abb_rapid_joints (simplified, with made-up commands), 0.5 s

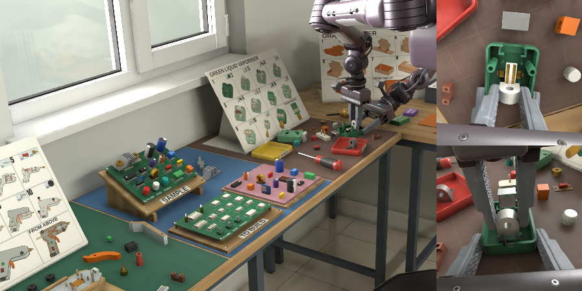R joints 61 48 -121 85 14 27 -125, 450 -84 758, 21 87 -45, 97 -23 -1, 65. L joints 83 -6 -116 68 -64 2 63, 455 -67 787, -1 0 -100, 97 -23 0, 25. Torso joints 743. Base. Camera -827 1508 1478, 75 -56 -36, -62 -78 -6
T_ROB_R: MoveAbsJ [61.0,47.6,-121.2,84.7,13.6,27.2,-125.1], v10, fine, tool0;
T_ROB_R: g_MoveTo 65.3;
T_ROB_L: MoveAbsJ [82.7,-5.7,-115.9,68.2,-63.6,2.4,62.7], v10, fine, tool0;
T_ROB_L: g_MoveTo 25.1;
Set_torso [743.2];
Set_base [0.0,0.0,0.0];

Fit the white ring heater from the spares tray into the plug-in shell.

T_ROB_R: MoveAbsJ [61.0,47.6,-121.2,84.6,13.5,27.2,-125.0], v10, fine, tool0;
T_ROB_R: g_MoveTo 55.6;
T_ROB_L: MoveAbsJ [81.6,-6.8,-116.4,65.3,-63.7,4.0,61.2], v30, fine, tool0;
T_ROB_L: g_MoveTo 0.1;
Set_base [-0.1,0.1,0.0];
